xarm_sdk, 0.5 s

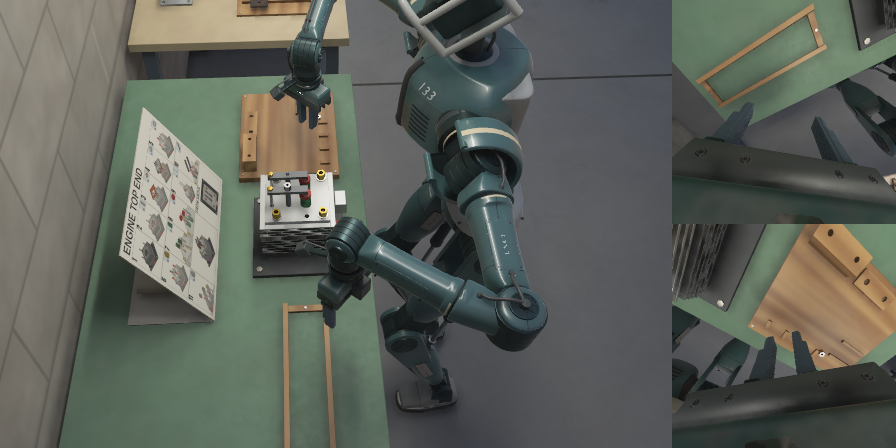R 354 -187 138, 1 0 -100, 73 -68 1, 23. L 300 396 212, 0 -1 -100, -66 -75 1, 82. Base. Camera 367 1119 1382, -4 -62 -79, -100 6 1
right.set_servo_cartesian([353.7, -187.5, 138.5, 179.7, -0.2, 47.2])
right.set_gripper_position(180)
left.set_servo_cartesian([300.0, 395.6, 211.7, 179.6, -0.4, -41.1])
left.set_gripper_position(633)
base.move(0.0, 0.0, 0.0)

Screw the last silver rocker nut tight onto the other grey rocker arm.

right.set_servo_cartesian([332.1, -292.5, 81.1, 179.8, 0.2, 99.8])
left.set_servo_cartesian([300.2, 395.4, 211.4, 179.7, -0.4, -41.1])
